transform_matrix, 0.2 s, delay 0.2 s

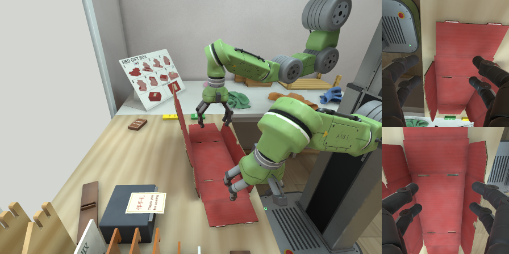R 499 -95 888, 0 -1 -100, -100 0 0, 79, tips 18 -48 147, 18 47 147, -18 48 147, -18 -47 147. L 471 216 857, 0 -31 -95, 100 2 0, 79, tips 19 48 147, 18 -48 147, -18 -48 147, -18 48 147. Base. Camera 662 552 1258, -9 -85 -51, -99 12 -1
right matrix: 0.001 -1.000 -0.001 0.499 -1.000 -0.001 -0.006 -0.095 0.006 0.001 -1.000 0.888; gripper: 0.079; thumb: 0.018 -0.048 0.147; index: 0.018 0.047 0.147; middle: -0.018 0.048 0.147; ring: -0.018 -0.047 0.147
left matrix: -0.021 1.000 0.003 0.471 0.949 0.020 -0.315 0.216 -0.315 -0.004 -0.949 0.857; gripper: 0.079; thumb: 0.019 0.048 0.147; index: 0.018 -0.048 0.147; middle: -0.018 -0.048 0.147; ring: -0.018 0.048 0.147
base: 0.000 0.000 0.000

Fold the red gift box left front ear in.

right matrix: 0.003 -1.000 -0.002 0.513 -1.000 -0.003 -0.003 -0.074 0.003 0.002 -1.000 0.827; index: 0.018 0.048 0.147; ring: -0.018 -0.048 0.147
left matrix: -0.004 1.000 -0.001 0.451 0.908 0.003 -0.418 0.225 -0.418 -0.003 -0.908 0.825; gripper: 0.080
